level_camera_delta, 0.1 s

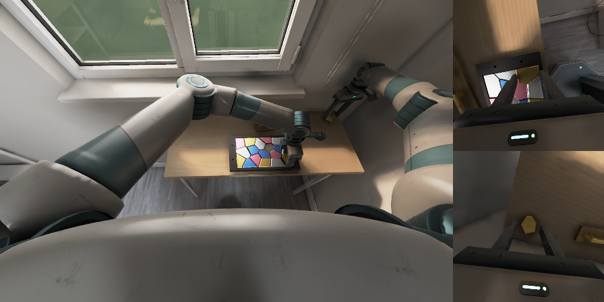R 593 661 579, 0 100 0, -98 0 -20, 63. L 288 651 305, 21 98 -1, -2 0 -100, 62. Base. Camera 700, 0 88 47, 100 0 0

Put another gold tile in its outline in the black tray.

R499517500500499500500 L500509500500500500490 B500500500
